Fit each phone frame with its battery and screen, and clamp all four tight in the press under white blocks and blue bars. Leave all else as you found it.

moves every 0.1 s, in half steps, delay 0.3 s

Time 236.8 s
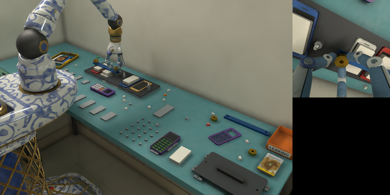C531 R459666598500600500446500584025t500481647i518510646m483511646e419546557

R498498501499614498500
R498500501500614500500e463518524
R500500500500616500500
R500500500500616500500
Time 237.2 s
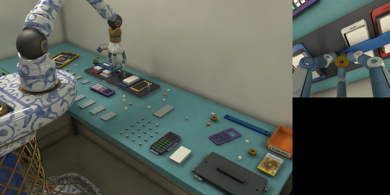C531 R459666598500600500517500598025t500481647i518510646m483511646e414547560

R500500500500616500500
R500500500500618500500
R500500500499616498500
R500500500499616498500e467526518
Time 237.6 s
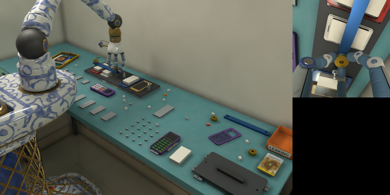C531 R459666598500600500591501542025t500481647i518511646m483511646e406552566

R500500500500616500500t501509496i488495495m510491494
R500500500500614500500
R499500498499616498500e472526516
R499500498499616498500
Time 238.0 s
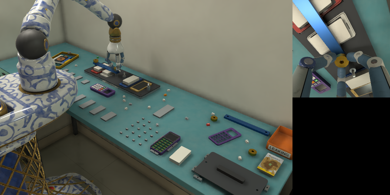C531 R459666599500600499595500469025t500481647i518511646m483511646e401556569

R499500498499616498500
R499500498500612500500e477528513
R499500498500598500500
R499500498500576500500
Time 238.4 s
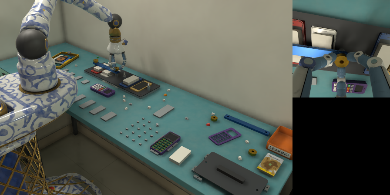C531 R459666599500600500530500405025t500480647i518511646m483510646e395562572

R499500498500542500500
R499500498500516500500t501510496m509492495
hold
hold
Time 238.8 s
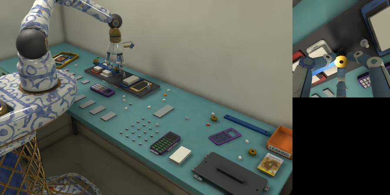C531 R459666599500600500477500403025t500480647i518510646m483510646e392565574

R499500498498502501500t501508497i491497496m507494496
R499500498498500501500t500503499i497499499m502498499
R499500498500472500500t500499500i501500500m499500500
R499500498500436500500t500499500i501501500m499501500
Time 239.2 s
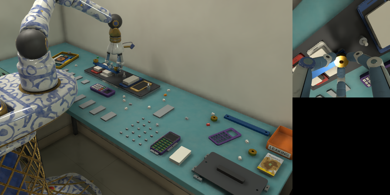C531 R459666599500600500473500404025t500480647i518510646m483510646e392566574

R499500498500406500500t500499500i501501500m499501500e512482492
R500500500500390500500t500498500i502501500m498502500
R500498500500384500500t500496499i503502500m497502500
R502498499500380500500m498501500e523474487
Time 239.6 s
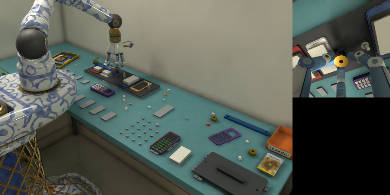C531 R459666599500600500503500400028t500478647i520511646m481510646e393564573

R502498499500380500500i501500500
R500498500501380502500m499501500
R500498500499380503500m499501501e528476484
R500500500500382500500
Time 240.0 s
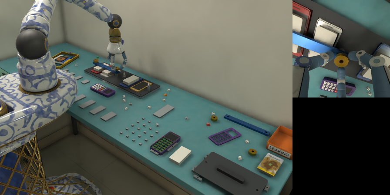C531 R459666598500600499577499437035t500474647i522513646m479512646e397559571

R501500502500382500500
R500498500501382502500i500501500m499500500e530480483
R502498499501382502500
R500500500500380500500
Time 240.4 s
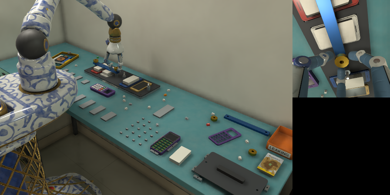C531 R459667599500600500598500518036t500474646i522513646m478513647e403554568

R500500500500380500500
R500498500500382500500
R500498500500382500500e529488482
R500498500500382500500
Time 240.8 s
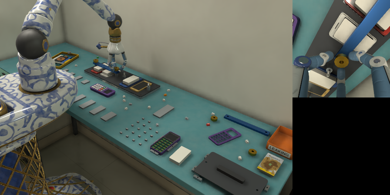C531 R459666598500600500549500587036t500474646i522513646m477513647e409550564

R500500500498382501500
R502500499498382501500
R502500499500380500500
R500500500501382502500e531492481
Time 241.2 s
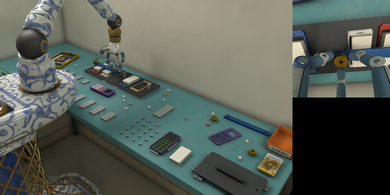C531 R459666598500600499455501589037t500474646i522513646m477513647e418546558

R500498500501382502500
R500498500500382500500t500502500i498498500m503499500
R500500500500382500500t500505500i496497500m505498500
R500500500500386500500
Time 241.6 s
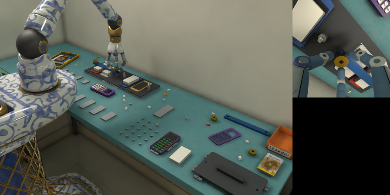C531 R459666598499600499403500523037t500474646i522513646m477513647e425545554

R500500500500400500500t500505500i496498500m504497500
R499498498500428500500t500505500i500499500m504497500
R499498498500486500500t500505500i501500500m500500499
R500500500500544500500t500506497i492495496m509496496
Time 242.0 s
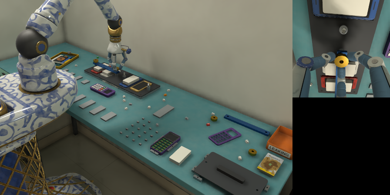C531 R459666598500600499417500444028t500479647i519511647m481511647e432544549

R500500500500586500500t500511494i485491492m516492491
R499500498500608500500t500516491i478488488m522487487
R499498498500618500500t500517491i477488487m522486486
R499498498500618500500t500518491i476488486m523486486
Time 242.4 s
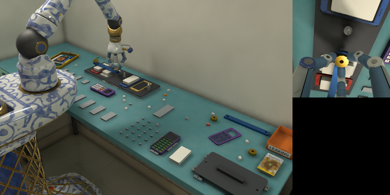C531 R459666599500600499412500453025t500481647i518510646m482511646e432544549

R500498500500620500500
R500498500500620500500i477488487
R500498500500618500500
R500498500499618498500e462508523
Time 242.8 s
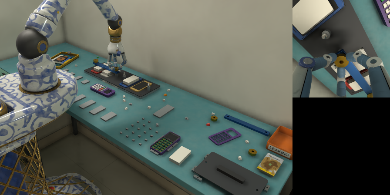C531 R459667598500600499406500535023t500481646i517509646m483510646e427544553

R498498501499620498500
R498498501500618500500
R500498500500618500500e464512522
R500498500500618500500
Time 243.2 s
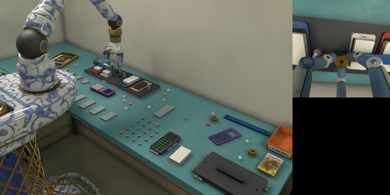C531 R459667598500600499478501597023t500481646i518509646m483510646e418546559

R498498501499618498500
R500500500499618498500
R499500498499618498500
R500498500500618500500e465520519
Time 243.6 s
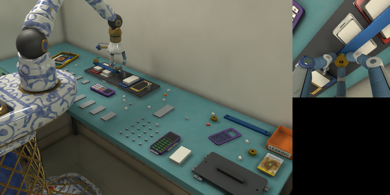C531 R459666598499600499560501580023t500481646i517509646m483510646e411549563

R500500500500620500500
R500498500499618498500m522486486
R499498498499618498500
R499500498499620498500e468526517
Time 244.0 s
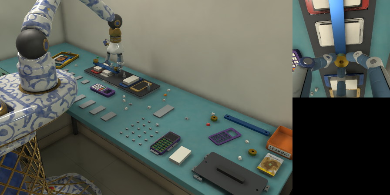C531 R459666599499600499599501516023t500481646i517509646m483510646e406552566

R499498498500620500500
R499500498499618498500
R499500498499618498500e474528515
R499498498500616500500
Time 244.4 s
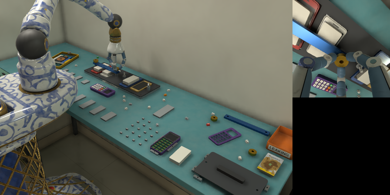C531 R459666599500600500568500427023t500481646i518509646m483510646e398558570

R499500498500600500500
R499500498500576500500
R499498498500544500500
Rt500518490i476489486m521486486e493508503
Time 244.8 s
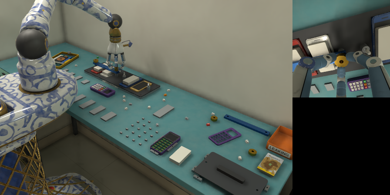C531 R459666599500600500493500400023t500481646i518509646m483510646e394563573

hold
hold
R499498498498504501500t500514493i482492490m516489490
R499498498498502501500t500505498i494497497m506496497
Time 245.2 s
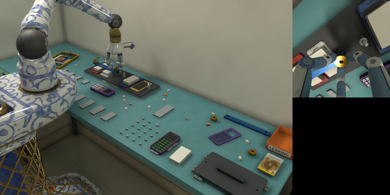C531 R459666599500600500474500403023t500481646i517509646m483509646e392565574

R499498498500472500500t500499500i501500500m500501500
R500498500500436500500t500499500i501501500m499501500
R500500500500406500500t500499500i501501500m499501500
R500500500501390502500t500499500i502501500m498502500e519476489
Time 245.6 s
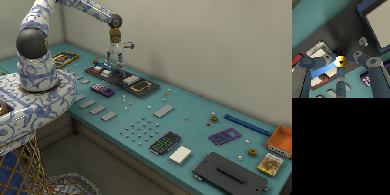C531 R459666599500600499480499402025t500479646i518510646m482509646e393565574

R499498498501384502500t500497500i503501500m498502500
R500498500501382502500
R500498500500382500500m498501500
R502498499500380500500t500499500m499501500e523476484
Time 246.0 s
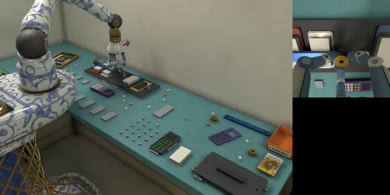C531 R459666599500600499553500415031t500477646i521512646m480511646e397560571

R500498500501380502500t500499500i501501500m499501500
R500500500501380502500
R500500500500382500500t500499500e528480484
R500498500500382500500
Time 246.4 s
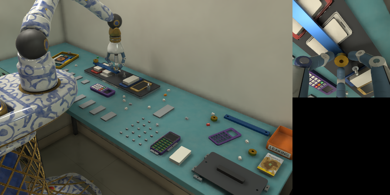C531 R459666598500600499597500476034t500475646i522512646m478512646e401556569

R500498500501382502500
R502500499501382502500
R502500499500382500500e529486482
R500498500500382500500
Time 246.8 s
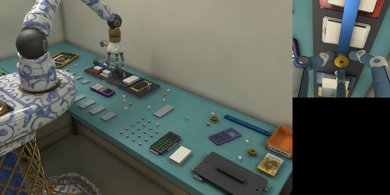C531 R459666598500600499574501567036t500474646i523513646m478513646e409550564

R500498500500382500500
R502498499500382500500
R500500500500382500500e532492483
R500500500498382501500
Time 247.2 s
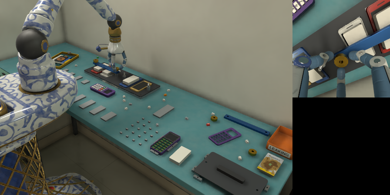C531 R459666598500600500507500600036t500474646i523513646m478513646e414547561

R500500500498380501500
R500498500500380500500
R500498500501382502500
R500498500501384502500t500502500i498499500m502499500e529498482
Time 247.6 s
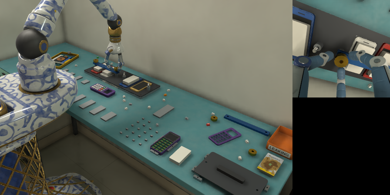C531 R459666598500600499428501570036t500474646i523513646m478513646e421545556

R500500500500382500500t500505500i496498500m504498500
R500500500500386500500m504498500
R500500500500402500500t500505500i496498500m504498500
R502500499500428500500t500505500i496498500m504498500
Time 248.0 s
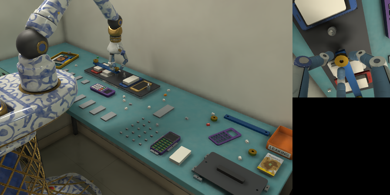C531 R459666598500600499401500490034t500475646i522513646m478512647e429544552

R500500500500486500500t500501500i499499500m501500500e516502488
R499500498500542500500t500507497i491494495m511495495
R499500498500586500500t500514493i482489489m520490489
R498500501500608500500t500519490i476487485m525486484
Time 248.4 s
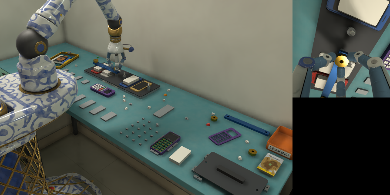C531 R459666599500600499425500434027t500480647i519512647m480510647e434545548

R500498500500618500500i477489486m523486485
R500498500500618500500i476490487
R500498500500620500500t500517491m521485486e460500524
R499498498500620500500
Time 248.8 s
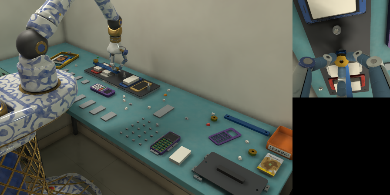C531 R459667598500600499400500503023t500481646i518508646m484511646e430545551

R498498501500618500500
R498498501500618500500
R500498500499618498500i476491487m521485486
R500498500499618498500
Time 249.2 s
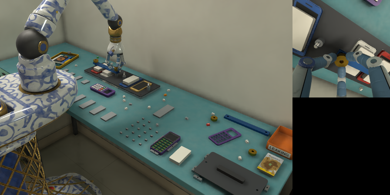C531 R459667598499600499438500579023t500481646i518509646m483510646e423545555

R500498500500620500500e460510524
R500498500500620500500
R500498500499618498500
R500498500499618498500
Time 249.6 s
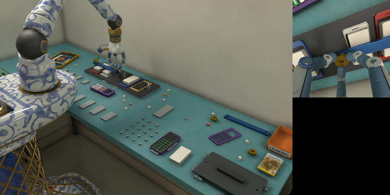C531 R459667598500600499510501600023t500481646i518509646m483510646e418546558

R500498500500618500500
R500498500500618500500
R500498500499618498500e465520519
R500498500499618498500
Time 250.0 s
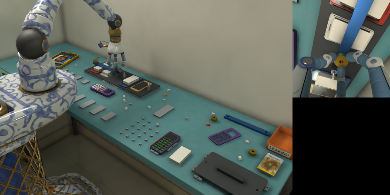C531 R459667599500600499583501556023t500481646i517509646m483510646e410549563

R499498498499618498500
R499498498499618498500e468524517
R499498498499618498500
R499498498502620499500i476491487m522485486
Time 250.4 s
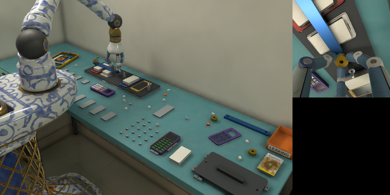C531 R459667599500600499596500473023t500481646i517510646m483510646e404554567

R499498498500620500500e471526514
R499498498499614498500
R499498498499600498500
R499498498500578500500
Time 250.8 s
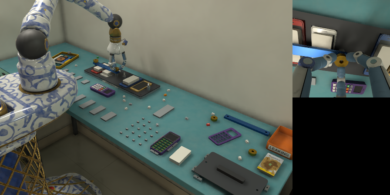C531 R459667599500600500541500409023t500481646i517510646m483510646e398558570

R499498498500544500500
R497498499500516500500t500515492i480493489m519486488
Rt500513494i482494491m516488490
Rt500515493i480493490m519487489
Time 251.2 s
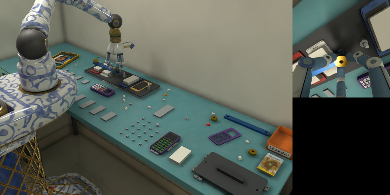C531 R459667599500600500477500403023t500481646i517510646m482509646e394563573

Rt500512494i484494492m515490491
R499498498500502500500t500504499i494498498m505496498
R499498498500500500500t500499500i501500500m499500500
R500498500498472501500t500499500i501501500m499500500
R500500500498436501500t500499500i501501500m499501500e509490496
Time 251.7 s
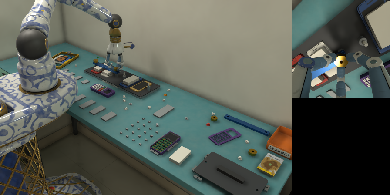C531 R459666599500600500473500404024t500481646i517510646m482509646e393564573

R500500500500406500500t500498499i501501499m499501499
R499498498501390502500t500497499i502501499m498502499e519476489
R500498500501384502500
R500500500500382500500t500499500m498501500
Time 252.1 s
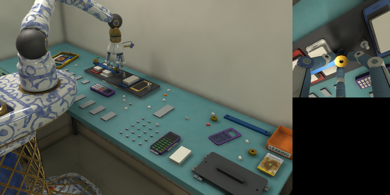C531 R459666599500600499494499400028t500478646i519512646m480510647e395563573

R500500500500382500500t500499501i501500501m499501501
R500498500501380502500t500499501i501500501m499501501e525478483
R500498500501380502500
R499498498500382500500t500499500i501501500m500501500
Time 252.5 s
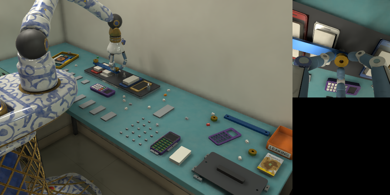C531 R459666599500600499570499428033t500476646i521512645m478512646e399557570

R500498500500382500500
R500500500501382502500
R500500500499382503500e532484483
R502498499500380500500
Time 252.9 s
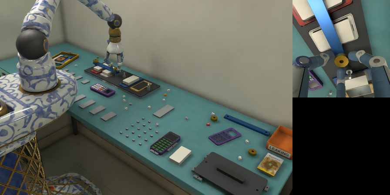C531 R459666599500600500600500508035t500475646i522513646m477513647e405552566

R500498500500380500500
R500498500500382500500
R500500500500382500500
R500500500500382500500e530492483
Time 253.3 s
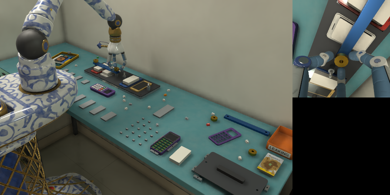C531 R459666599500600499558501581036t500474646i523513646m477513646e412548562

R502498499498382501500
R500498500498380501500
R500500500500382500500
R500500500501382502500
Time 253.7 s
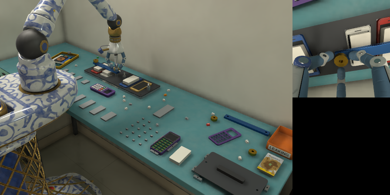C531 R459666598500600500475500597036t500474646i523513646m477513646e419546557

R500498500501384502500e531498481
R502498499500382500500t500502500i499499500m502499500
R499500498500382500500t500504500i497498500m504498500
R500500500500386500500t500504500
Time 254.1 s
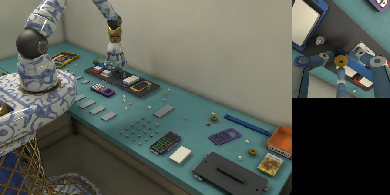C531 R459666598500600499410500543036t500474646i523513646m478513646e427545553

R500500500500400500500t500504500i497498500m504497500
R500498500500428500500t500504500i497498500m504497500
R500500500500486500500t500504500i497498500m504497500
R502500499500544500500t500499500i499499500m500501499
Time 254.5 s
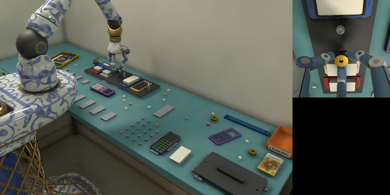C531 R459666598500600499413500451030t500478646i520512646m480511647e435545548

R499500498500586500500t500506497i492495496m510495495
R499500498500608500500t500514493i483491491m519488489e466498521
R500500500500618500500t500520490i477488486m524484484
R500500500500620500500i478489487m523484485
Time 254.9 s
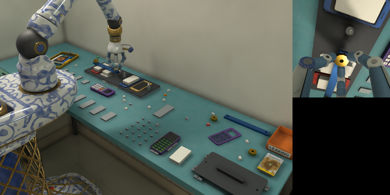C531 R459666598500600499416500445027t500479647i519510647m481511647e435545548

R500500500500620500500t500518491
R500506500500618500500t500511495i482490490m519490489e464506526
R500506500500618500500t500512494i482490489m521490488
R500506500500618500500m521489487
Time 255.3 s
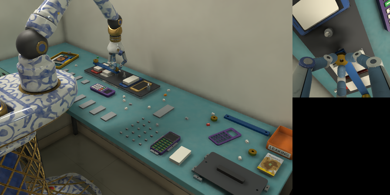C531 R459666598500600500407500536016t500486644i514508644m485507645e426544553

R502506499498620501500t500513493i482490488
R500506500498620501500
R499506498500620500500
R499506498499618498500e461518525
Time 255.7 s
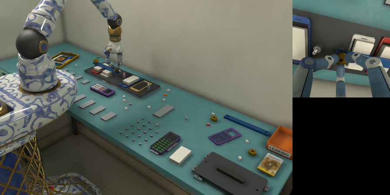C531 R459665599500600500457500590015t500486644i514508644m485507645e421545556

R499506498498618501500
R499506498498620501500
R499506498500618500500
R499506498500618500500e465524524
